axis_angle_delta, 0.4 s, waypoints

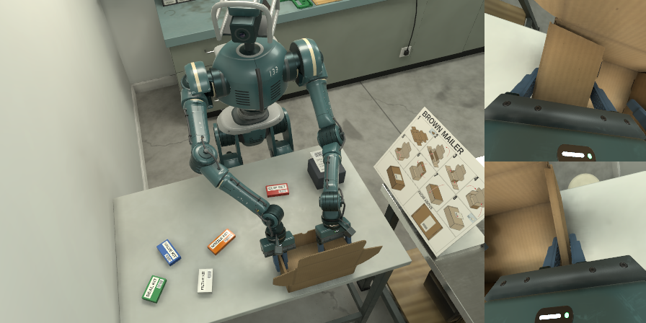R 661 -88 29, 44 0 -90, 4 -100 2, 19. L 676 103 51, 42 0 -91, 7 -100 3, 88. Base. Camera 1217 -278 1284, -64 11 -76, 25 96 -8

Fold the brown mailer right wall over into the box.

right position: -0.1 0.0 0.1; rotation: -0.75 -0.23 0.62 0.7; gripper: 2.4
left position: 0.1 0.0 -0.1; gripper: 8.8
base: 0.0 0.0 0.0
